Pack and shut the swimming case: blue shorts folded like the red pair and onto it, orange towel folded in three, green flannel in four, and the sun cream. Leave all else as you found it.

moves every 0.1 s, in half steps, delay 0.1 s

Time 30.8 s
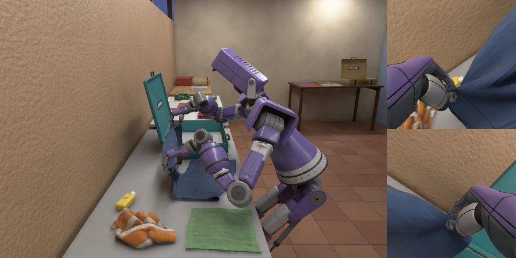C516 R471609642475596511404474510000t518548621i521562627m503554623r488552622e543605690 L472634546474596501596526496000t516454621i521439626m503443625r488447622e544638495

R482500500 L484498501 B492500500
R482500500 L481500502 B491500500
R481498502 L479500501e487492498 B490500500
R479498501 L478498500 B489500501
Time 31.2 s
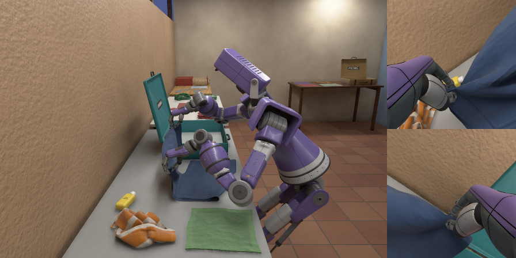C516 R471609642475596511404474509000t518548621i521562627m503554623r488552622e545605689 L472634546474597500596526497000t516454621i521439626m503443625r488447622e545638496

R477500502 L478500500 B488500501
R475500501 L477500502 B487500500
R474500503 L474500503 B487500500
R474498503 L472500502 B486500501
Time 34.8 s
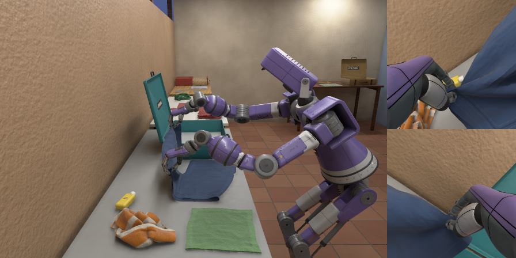C516 R470609642475596511404474509000t518548621i521562627m503554623r488552622e572596658 L472634546474597500597526497000t516454621i521439626m503443625r488447622e573618515

R490500502 L490500502 B495500500
R493498501 L491500500 B497500500
B498500500
R496500498 L496500498 B498500500
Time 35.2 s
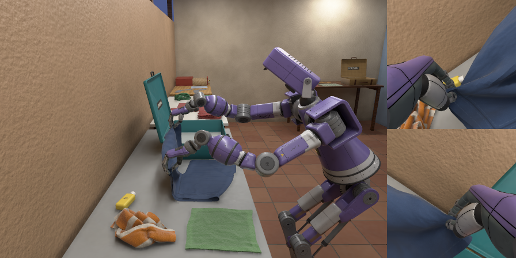C516 R470609642475596511404474509000t518548621i521562627m503554623r488552622e573595657 L472634546474597500597526497000t516454621i521439626m503443625r488447622e574616517

R498500499
L500498500
hold
hold
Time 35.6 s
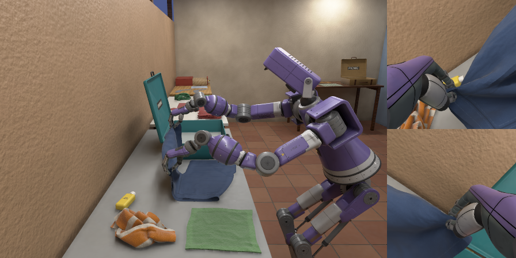C516 R470609641475596511404474509000t518548621i521562627m503554623r488552622e573594656 L472634546474597500596526497000t516454621i521439626m503443625r488447622e574616517

hold
hold
hold
L500500500
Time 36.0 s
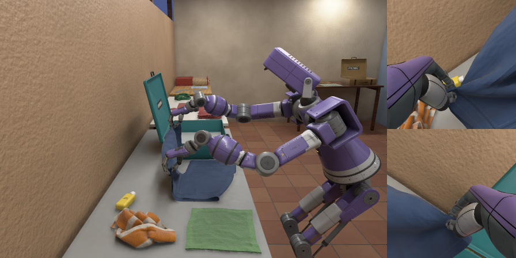C516 R470609641475596511404474509000t518548621i521562627m503554623r488552622e573594656 L472634546474597500596526497000t516454621i521439626m503443625r488447622e574616517

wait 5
R523500498 L512500499501500503500
R544502497 L523500498
R555504498 L530502497500500504500
R557504497 L530502499500502504500
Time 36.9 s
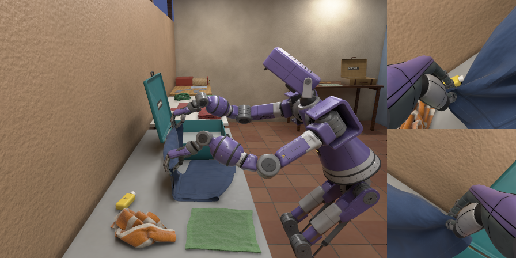C516 R475609641475596511404474509000t518548621i521562627m503554623r488552622e575597660 L474634546473596501596527497000t516454621i521439626m503443625r488447622e576618515

R555506498 L528504498500502504500
R555508498 L528502498i499529487
R557512497 L530504497500500504500
R557514497500500500500 L530504497501500507500
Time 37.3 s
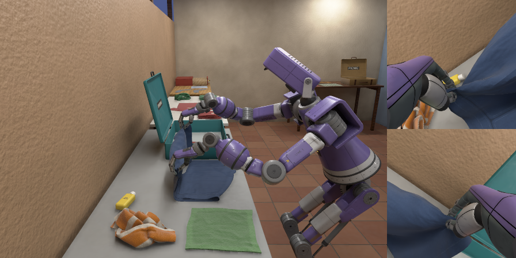C516 R487611640475596511404474509000t518548621i521562627m503554623r488552622e581603667 L480635545470595501595530496000t516454621i521439626m503443625r488447622e580624511

R559520498500498500500 L532508498i499529486r500501500
R556524499500498500500e538518536 L530510497500500504500
R556530499500498500500e540516536 L529512496500500504500
R555530498 L528512498500500504500
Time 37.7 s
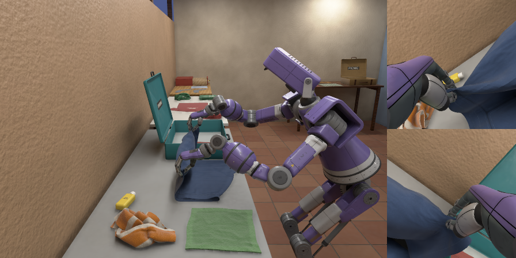C516 R498614640474596511404473508000t518548621i521562627m503554623r488552622e589608675 L486636545466594501594534496000t516454621i521439626m503443625r488448622e586629508

R555532496499498502500 L528512498499500506500
R553534497501498503500 L528514498499500506500
R552534499501500503500 L527514500500500504500
R552536499501500503500 L526516497500500504500
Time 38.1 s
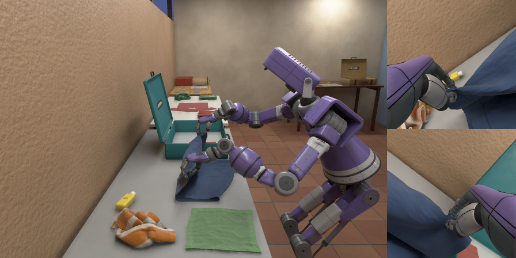C516 R511622639472595511404471506000t518549621i521562627m503554623r488552622e598612681 L492639544461592501592539496000t516454621i522439626m503443625r488448622e592634505

R550536498501498503500 L526516497502500505500
R550538498501498503500 L526518497502500505500
R550538498500498504500 L525518499500500504500
R550538498e546502525 L525518499499500506500
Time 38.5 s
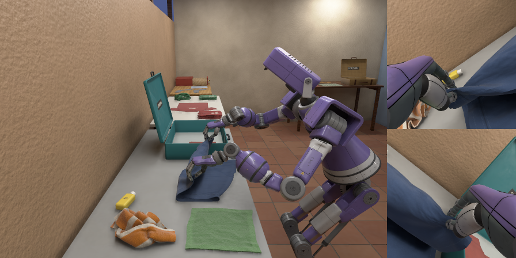C516 R522630639469595511405469505000t518549621i521562627m503554623r488552622e608615686 L498642544458591502591542497000t516454621i522439626m503443625r488448622e598638502

R547538499500500504500e544498524 L523520498499500506500
R546536498499500506500 L523520498499500506500
R546538498499498506500 L523520498501500507500
R547540499500498504500 L523522498e532512489
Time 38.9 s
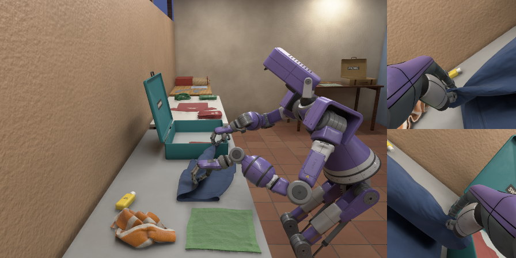C516 R532638638465593510407465505000t518549621i521562627m503554623r488552622e618615691 L503646544454589502589546496000t516454621i522439626m503443625r488448622e605641501

R546538498502498505500 L523522498499498506500e529510490
R546538498501498507500 L523524498499500506500e532512494
R540534500499500506500 L521522499501500507500e532514498
R536532500500500504500 L519518498
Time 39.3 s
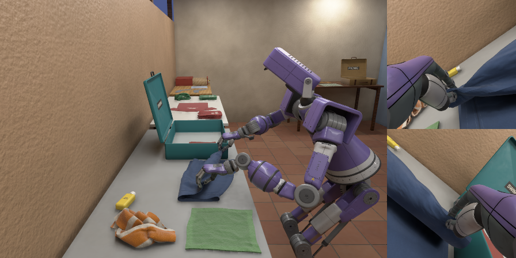C516 R542646637461591510408460503000t518549621i521562627m503554623r488552622e628615694 L508651543450586502586550496000t516454621i522439626m503443625r488448622e612644499

R534530499502500505500 L517518497500500504500
R532528498501500507500 L515518496500500504500
R531528500499500506500 L514518498500500504500
R531528500500500504500 L516518499499500506500
